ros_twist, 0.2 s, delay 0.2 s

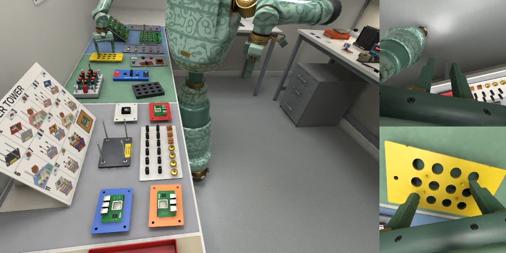R 208 -569 914, 0 0 -100, 92 -39 0, 87. L 292 391 1125, 0 -1 -100, 98 19 0, 28. Base. Camera 1085 573 1488, -67 -35 -65, -53 84 9

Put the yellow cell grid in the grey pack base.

right_twist: {linear: {x: -0.004, y: -0.001, z: -0.009}, angular: {x: -0.02, y: 0.01, z: 0.01}}
right_gripper: {position: 0.087}
left_twist: {linear: {x: 0.000, y: 0.000, z: 0.000}, angular: {x: 0.00, y: 0.00, z: 0.00}}
left_gripper: {position: 0.028}
cmd_vel: {linear: {x: 0.000, y: 0.000}, angular: {z: 0.00}}
